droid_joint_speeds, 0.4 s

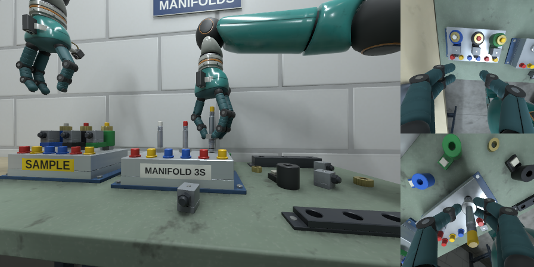R joints 124 36 -66 82 100 -103 -160, 505 17 106, -2 0 -100, -57 -82 2, 21, tips 0 -19 145, 12 19 146, -12 19 146. L joints 135 97 -78 93 -69 112 -60, 462 397 218, 1 -1 -100, 0 -100 1, 44, tips 0 32 146, 12 -30 147, -12 -30 147. Torso joints 369. Base. Head 6 0. Camera 183 9 104, 99 10 0, 10 -99 0

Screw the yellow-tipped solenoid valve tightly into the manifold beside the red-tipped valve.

[-0.08, -0.02, -0.03, 0.02, -0.05, 0.05, 0.00, 0.95, 0.000, 0.000, 0.000, 0.000, 0.000, 0.000, 0.000, 0.000, 0.000, 0.00, 0.00, 0.00, 0.00, 0.00, 0.00, 0.00, 0.64, 0.000, 0.000, 0.000, 0.000, 0.000, 0.000, 0.000, 0.000, 0.000, 0.000, 0.000, 0.000, 0.000, 0.00, 0.00]
